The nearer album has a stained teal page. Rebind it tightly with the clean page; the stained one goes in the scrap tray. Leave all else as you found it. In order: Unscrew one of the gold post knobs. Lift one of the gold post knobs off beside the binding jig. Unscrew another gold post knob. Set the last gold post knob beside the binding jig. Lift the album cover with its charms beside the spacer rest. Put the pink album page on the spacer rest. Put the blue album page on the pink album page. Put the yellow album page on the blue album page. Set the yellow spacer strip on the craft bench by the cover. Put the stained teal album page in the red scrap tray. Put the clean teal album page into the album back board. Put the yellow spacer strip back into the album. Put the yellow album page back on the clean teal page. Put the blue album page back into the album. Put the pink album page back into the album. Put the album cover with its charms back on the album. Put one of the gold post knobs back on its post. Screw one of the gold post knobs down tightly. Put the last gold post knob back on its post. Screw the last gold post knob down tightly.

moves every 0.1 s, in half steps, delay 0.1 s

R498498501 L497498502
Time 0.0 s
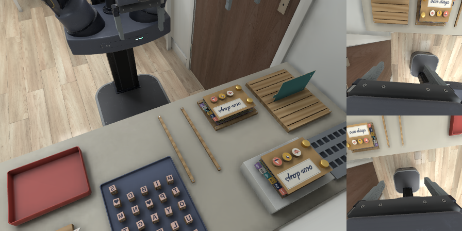C554 R478599395500600500408500461110e409523430 L562603443500600500408500461110e518521504

L485492506
L468482513
L438466525
L408450537
L389440543
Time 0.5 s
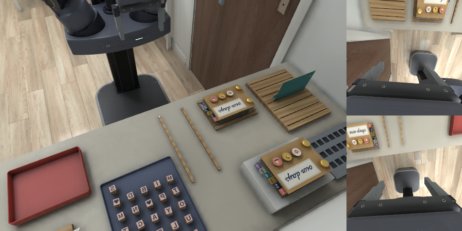C554 R478599395500600500408500461110e410523430 L551597448500600500408500461110e512519513

L380438548
L387442547
L395446542
L416456535
L440468524
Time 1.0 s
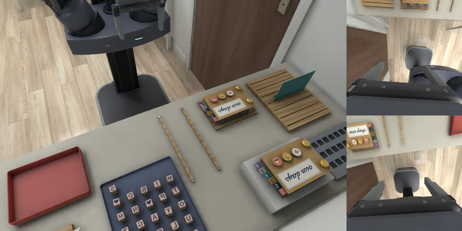C554 R478599395500600500408500461110e410523430 L527584458501600500408500462110e502520530

L467482514
hold
hold
hold
hold
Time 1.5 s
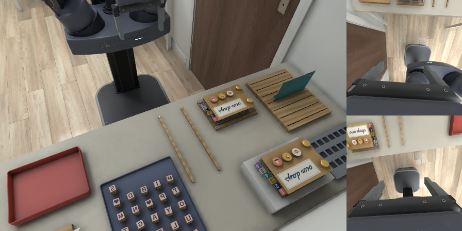C554 R478599395500600500408500461110e410523430 L521581460500600500408500462110e499522535

hold
L497498502
L495498503
hold
L497498502
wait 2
B504502504
B513506514
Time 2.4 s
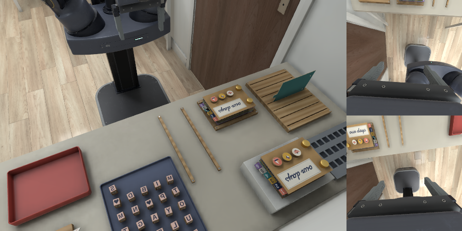C554 R478599395500600500408500461110e410523430 L521581460500600500408500461110e500522535

B525512529
B538518543
R503502498 B547523553
B555527562
B558530567
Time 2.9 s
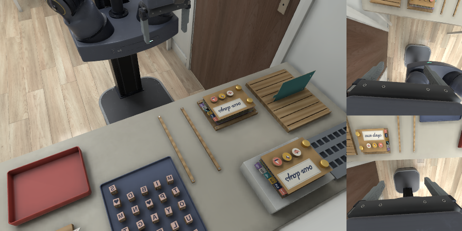C554 R500599391500600500413500451110e429523418 L536580460500600500413500451110e506522533

B558530566
B555528563
B549525557
B540520546
B529514533
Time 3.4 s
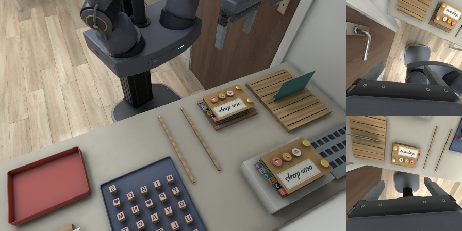C554 R552599390500600500427500432110e479523399 L570581466500600500427500432110e524522529

B516507518
hold
hold
hold
hold
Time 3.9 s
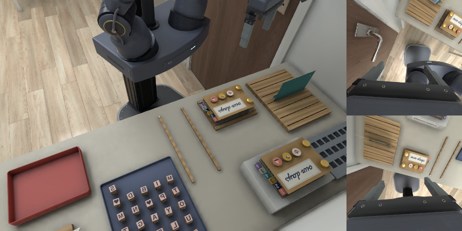C554 R561599392500600500430500428110e484523397 L575580468500600500430500428110e526522529

hold
hold
hold
R500512496500518500460
R504526491500540500460
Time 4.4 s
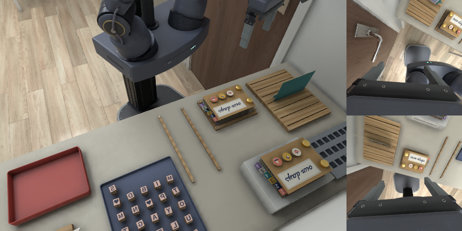C554 R561599391500600500430500429110e485523397 L575581468500600500430500428110e526522529

R508548482500570500460
R511564478500594500500
R512576473500610500500
R515574473499612498460
R514576472497616499460
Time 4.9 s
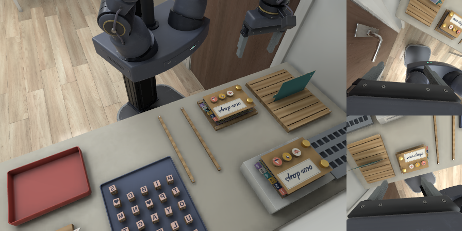C554 R564612387499600501401499485084e492526399 L575581468500600500430500428110e526522529

R514578472499616498467
R514580472499614498500
R514582472499612498500
R511590475500600500500
R509598479500584500500
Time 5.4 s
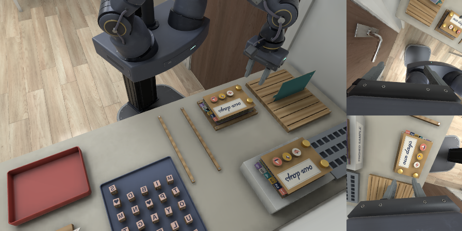C554 R568633379500600500435500576037e506533403 L575581468500600500430500428110e526522529

R504586486500554500500
R502562495499524498500
R500538500499506498500
R498526501
R498514501
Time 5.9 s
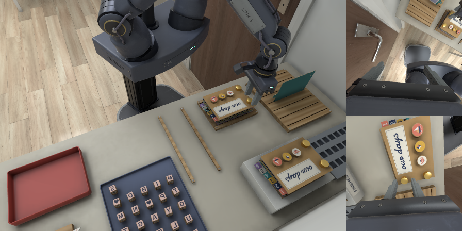C554 R570652376500600500472500596037e516543404 L575581468500600500430500428110e526522529

hold
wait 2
R497498499
hold
R495496498
hold
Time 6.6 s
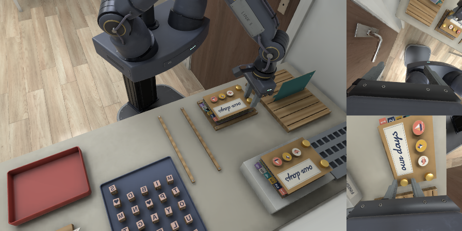C554 R570654376500600500472500596037e517544403 L575581468500600500430500428110e526522529

hold
hold
R498500501500500500462
hold
hold
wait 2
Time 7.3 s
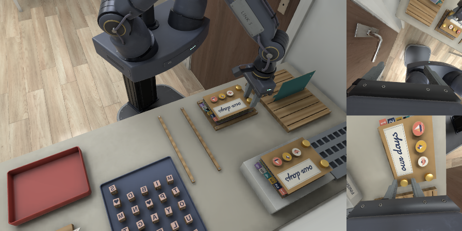C554 R570654376500600500472500596037e517544403 L575581468500600500430500428110e526522529

hold
hold
hold
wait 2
R498498501500482500500
R498498501500460500500
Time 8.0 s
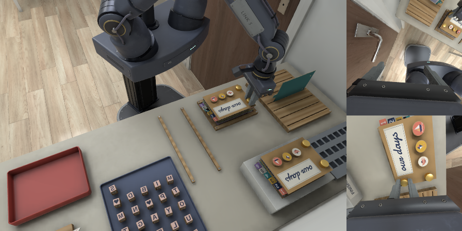C554 R570654376500600500469500595020e517544403 L575581468500600500430500428110e526522529

R497498499500424500500
R497498499500394500500
R497498499502378499500
R497500499502376499500
R497500499500374500500
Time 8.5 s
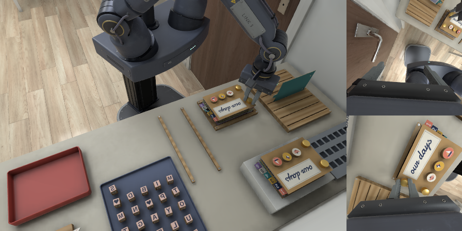C554 R570654376500600500411500545020e514543396 L575581468500600500430500428110e526522529

R496500500500376500500
R496500500500374500500
R496500500500374500500
R496500500501376502500e483514452
R496500500501374502500
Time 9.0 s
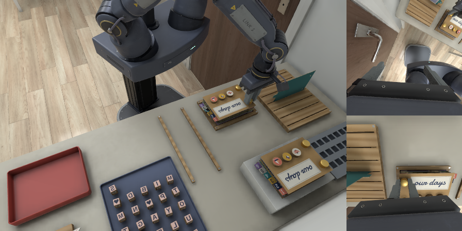C554 R570654376500600499419500441020e510544386 L576581468500600500430500428110e526522529

R496500500501376502500
R496500500500374500500
R494500501500374500500
R494500501501376502500
R494500501501376502500
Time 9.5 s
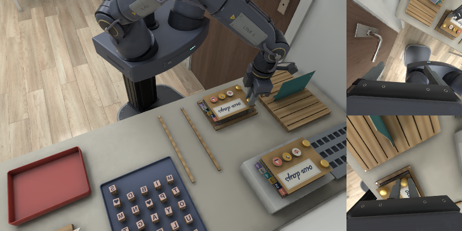C554 R570654376501600500516500401020e506548375 L575581468500600500430500428110e526522529

R494500501501374502500
R494500501501374502500
R496500500498374501500
R496500500500376500500
R496500500501374502500
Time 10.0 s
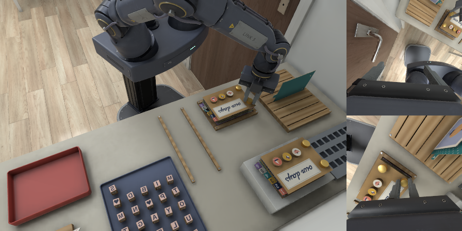C554 R570654376501600500596499470020e503554367 L575581468500600500430500428110e526522529

R496500500501374502500e491530471
R496500500500374500500
R496500500500374500500
R496500500498384501500
R496500500498424501500
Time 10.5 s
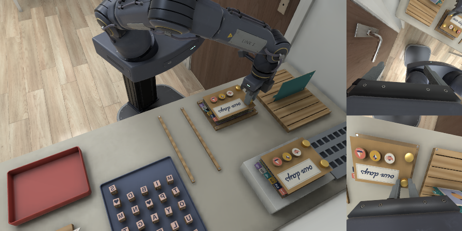C554 R569654376500600500570500572020e501560361 L575581468500600500430500428110e526522529

R497500502500468500500
hold
hold
R497500502501506502510
R497500502501510502508
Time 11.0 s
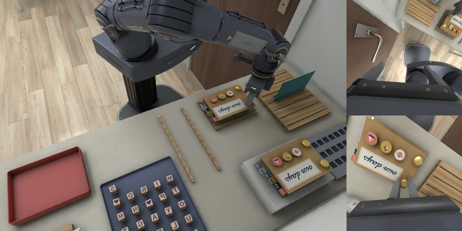C554 R569654376500600500552500586020e500562359 L575581468500600500430500428110e526522529

R497500502500520500500
R497500502500534500500
R498498501500570500500e505492509
R500498500500604500500
R500498500500620500500
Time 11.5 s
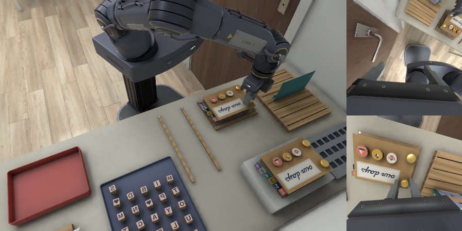C554 R569654376500600500579500561028e501561360 L575581468500600500430500428110e526522529

R498498501500624500500
R498498501500626500500
R498498501500626500500
R498498501498626501500e509480525
R497498499498626501500
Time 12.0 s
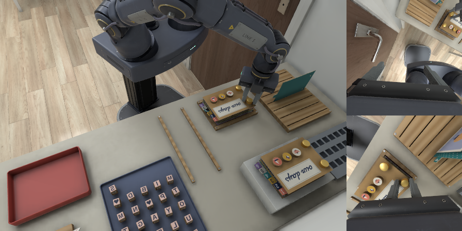C554 R569654376500600501591500458028e503554367 L575581468500600500430500428110e526522529

R497500499500626500500
R498498501500624500500
R498498501500626500500
R498498501499626498500
R497498499499624498500
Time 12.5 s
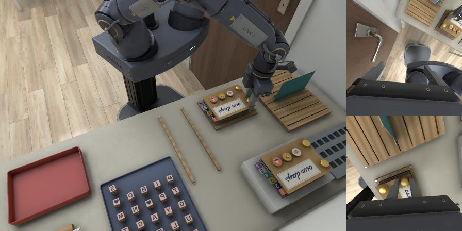C554 R569654376500600500502500400028e506549374 L575581468500600500430500428110e526522529

R498498501500622500500
R498500501500624500500
R498500501500624500500
R497498499500624500500
R497498499500624500500
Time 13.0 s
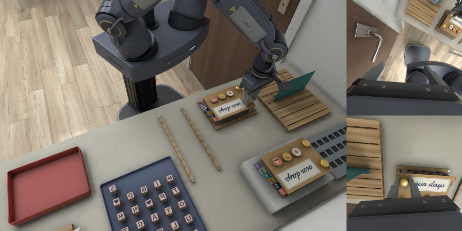C554 R569654376500600500407500463028e510544387 L575581468500600500430500428110e526522529

R498498501500624500500
R498498501500624500500e515496535
R498498501500624500500
R497500499500624500500
R498500501500624500500
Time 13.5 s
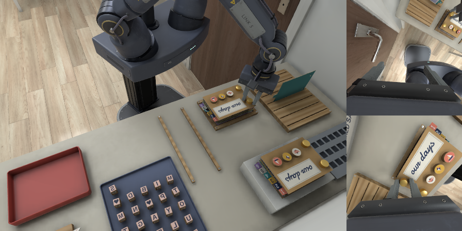C554 R569654376500600500418500558028e513543395 L575581468500600500430500428110e526522529

R498498501500616500500
R497498499497574499500
R497498499497530499500
R497500499500504500500
hold
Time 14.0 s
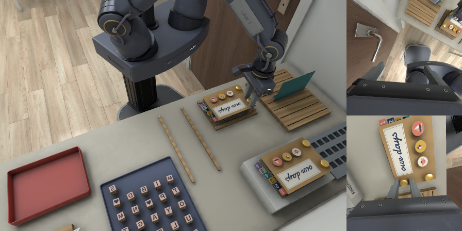C554 R569654376500600499472500596028e517543403 L575581468500600500430500428110e526522529

hold
R498498501500490500487
R498498501500474500500
R498498501500436500500
R498498501500398500500
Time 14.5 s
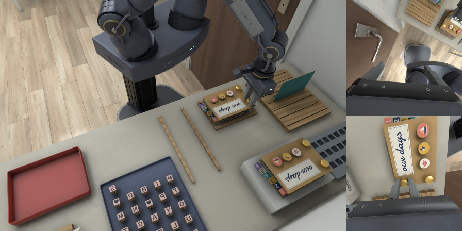C554 R569654376500600500460500592020e517543402 L575581468500600500430500428110e526522529

R498498501502378499500
R498498501502376499500
R497498502500372500492
R497498502500374500500
R497498502501374502500
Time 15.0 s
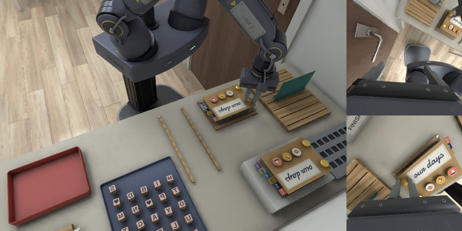C554 R570654376500600499400500497020e512543390 L575581468500600500430500428110e526522529

R497500502501374502500e484514450
R496500500501372502500
R494500501501372502500
R494498501501372502500
R494498501501374502500
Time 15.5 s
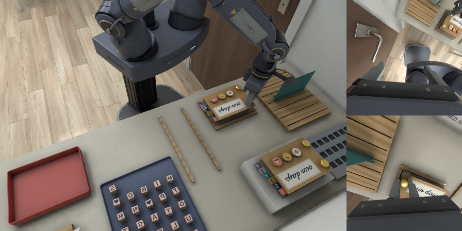C554 R570654376501600500449500414020e508546381 L576581468500600500430500428110e526522529

R494500501501372502500
R494500501501374502500
R494500501499376503500
R496500500501372502500
R496500500501374502500
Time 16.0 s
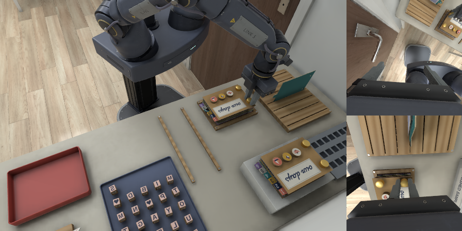C554 R570654376500600500556500417020e505551372 L575581468500600500430500428110e526522529

R496500500501376502500
R496500500500374500500
R496500500500374500500
R497500499500372500500e490530469
R497500499501372502500
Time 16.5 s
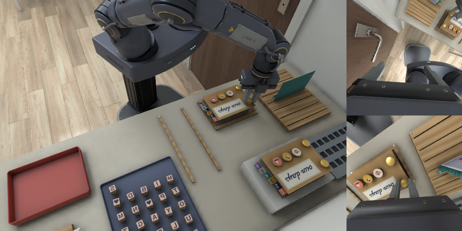C554 R570654376500600500599500514020e502556365 L575581468500600500430500428110e526522529

R497500499500376500500
R498500501500380500500
R498500501500420500500
hold
hold
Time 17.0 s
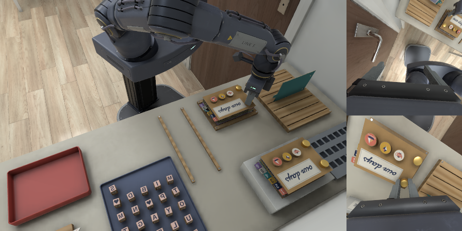C554 R569654376500600500551500586020e500562359 L575581468500600500430500428110e526522529

R498500501500500500500
hold
R498500501500500500510
R500500500500504500508
R500500500500510500500
R500500500500520500500
R498498501500534500500
